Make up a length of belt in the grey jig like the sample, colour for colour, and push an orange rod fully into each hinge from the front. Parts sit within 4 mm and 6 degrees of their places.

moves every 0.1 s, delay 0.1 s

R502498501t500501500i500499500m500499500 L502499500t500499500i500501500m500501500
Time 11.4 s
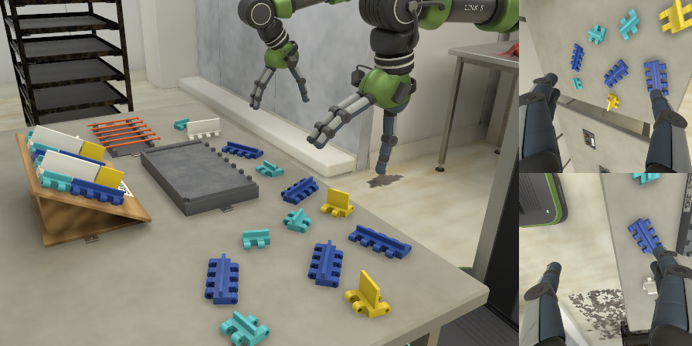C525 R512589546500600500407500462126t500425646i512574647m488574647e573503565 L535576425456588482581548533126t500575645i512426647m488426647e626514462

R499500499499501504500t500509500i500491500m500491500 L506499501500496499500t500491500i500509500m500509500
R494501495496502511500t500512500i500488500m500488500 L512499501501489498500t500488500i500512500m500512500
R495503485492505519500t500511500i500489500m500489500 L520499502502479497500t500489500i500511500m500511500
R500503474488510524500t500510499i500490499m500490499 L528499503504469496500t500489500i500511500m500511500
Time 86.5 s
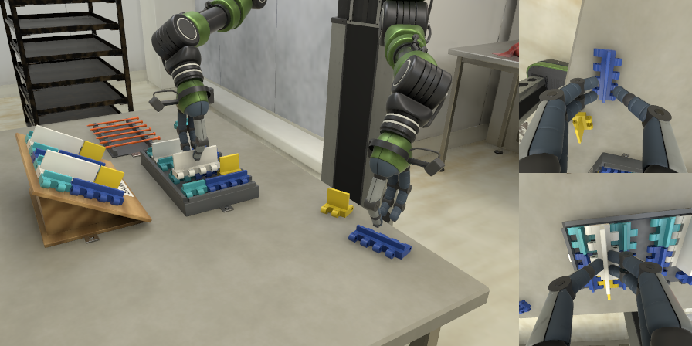C525 R463598477500600501451499587002t500491645i512509646m488509646e489522569 L552608427500600500431500428021t500520645i512481646m488481646e580538524

R502507501 L501525500i500505500m500505500
R501508501 L501517501t500496500i500505500m500505500
R500508501 Lt500496500i500505500m500505500
R500507502 L500502502i500505500m500505500
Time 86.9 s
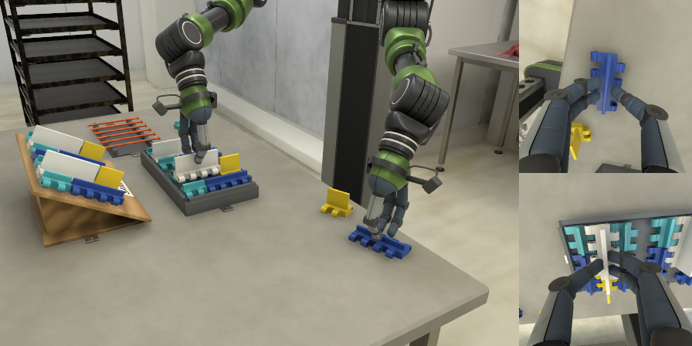C525 R464600476497600504450495586002t500491645i512509646m488509646e490521567 L553616427500600500431500428012t500515645i512486646m488486646e579538522

R500506502 Lt500496500i500502500m500502500
R501507502 Lt500501500
R501507502t500506498i500493497m500493497 Lt500498499i500502499m500502499
R501507502 Lt500495498i500504498m500504498
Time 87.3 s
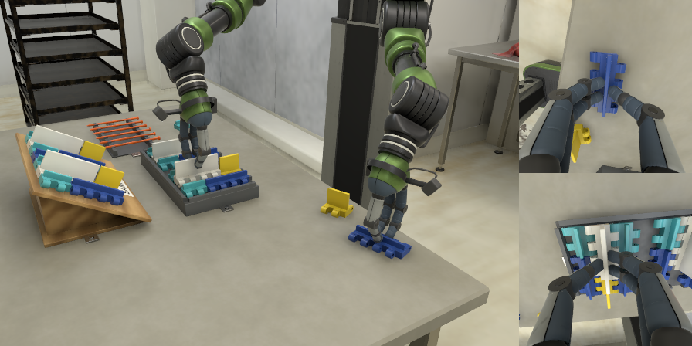C525 R464603476497600504450495586002t500491645i512509646m488509646e489520566 L552616427500600500431500428005t500512645i512490646m488490646e579538522

R501505501 Lt500493497i500505498m500505498
R500503501
Li500505498m500505498
hold
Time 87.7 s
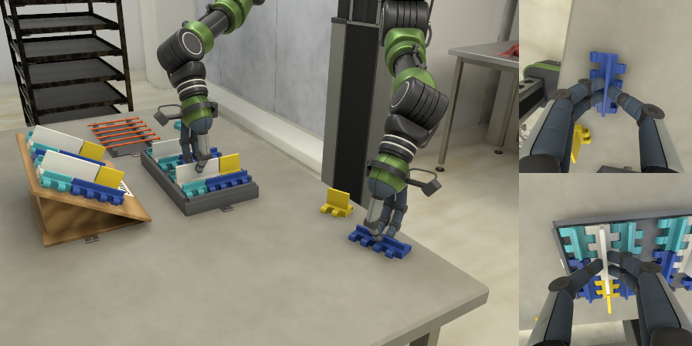C525 R464605476497600504450495586002t500490645i512509646m488509646e489519565 L552616427500600500431500428002t500511644i512491646m488491646e579538522

hold
Rt500505498i500495498m500495498 L500486501
R500498502t500502499i500498499m500498499 L498471503
R500497502t500499500i500501500m500501500 L491451507500501500500
R500494502 L481440514500504500500
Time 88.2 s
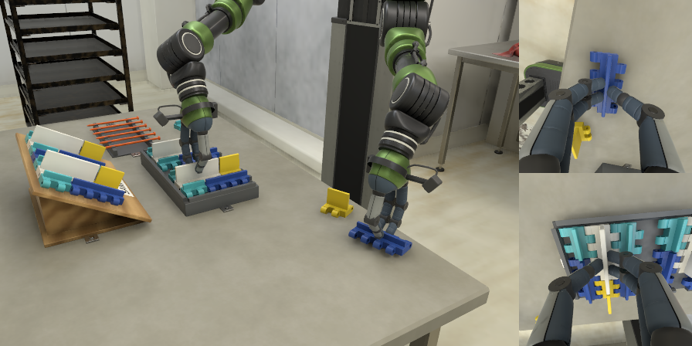C525 R464605476497600504450495586002t500490645i512509646m488509646e489519565 L552613427500600500431500428002t500511644i512491646m488491646e579538523

R500489502t500498500i500502500m500502500 L466442524500513500500
R500483503t500500499i500500499m500500499 L452453534500522500500
R499477507t500495500i500505500m500505500 L440470542500532500500
R497474516500499500500t500492500i500508500m500508500 L434484546500538500500
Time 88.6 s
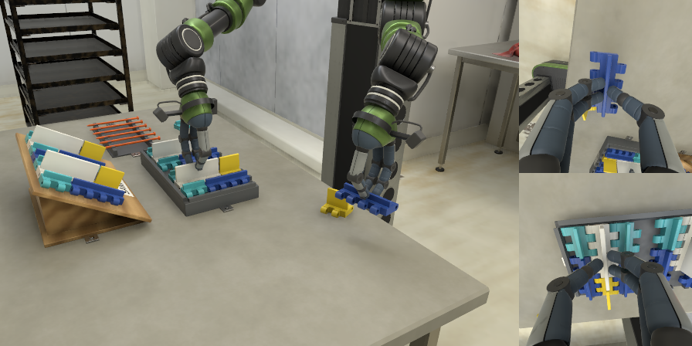C525 R464601477497600504450495586006t500488645i512511646m488511646e490521567 L541594435500600499420500439002t500511644i512491646m488491646e580538529

R492477536500498500500 L432494547501542500500
R488483556500497500500 L432498547501544501500
R485490572500497499500 L433499546501545501500
R483494580500496499500 L435500545501545501500
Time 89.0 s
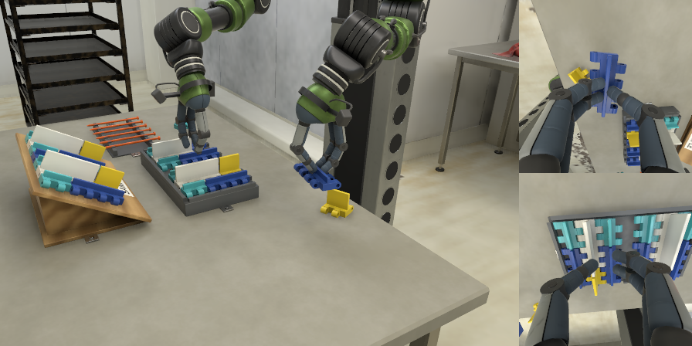C525 R462595485496600503448495585020t500481645i512518646m488518646e492527577 L522592448501600499403501475002t500511644i512491646m488491646e579538529

R483497583500495499500 L435500544501546501500
R482499583499495499500 L435500544501546501500
R483500582499494499500 L434500544501546501500
R482500582500494499500 L433500546501545501500
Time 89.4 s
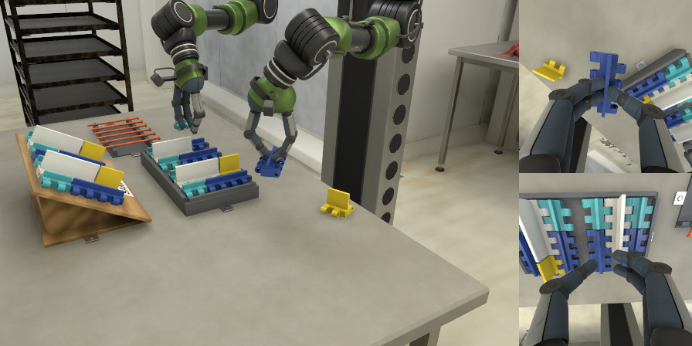C525 R456593512497600502444497583021t500480645i512519646m488519646e497535597 L500592462501600500404501526002t500511644i512491646m488491646e574538524

R483500582500494499500 L431499547501543501500
R482500582500494499500 L430499548501541501500
R483500582500494499500 L430502548501537501500
R482500582500494499500 L433507546500531501500
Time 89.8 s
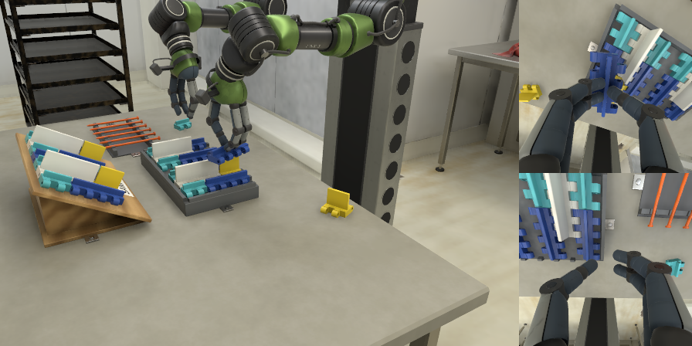C525 R450593538498600501439498579022t500480645i512519646m488519646e504538611 L478592477501600500428501569002t500511644i512491646m488491646e560535517

R483501582500495499500 L442515540500521501500
R482502581500496500500 L455521532
R482509579500496501500 L473522520
R482517575499497503500 L487519510
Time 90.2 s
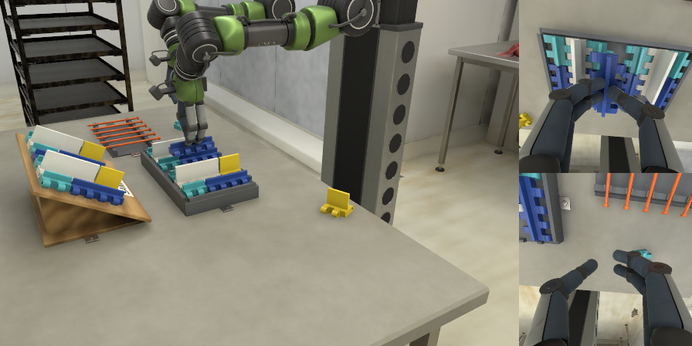C525 R444594565499600499434500575022t500480645i512519646m488519646e511538617 L458596491501600499450501587002t500511644i512491646m488491646e544529514

R487527560500498501500 L496512503
R493533544501499499500 L500507501
R498531525
R499523512502500499500 L501501500
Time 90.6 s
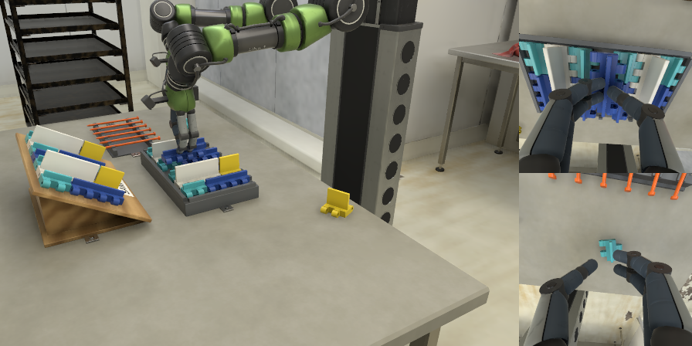C525 R440601586498600498432500573022t500480645i512519646m488519646e513538618 L454601494500600500451500587002t500511644i512491646m488491646e540527514

R500514504
R501507501501500500500
hold
hold
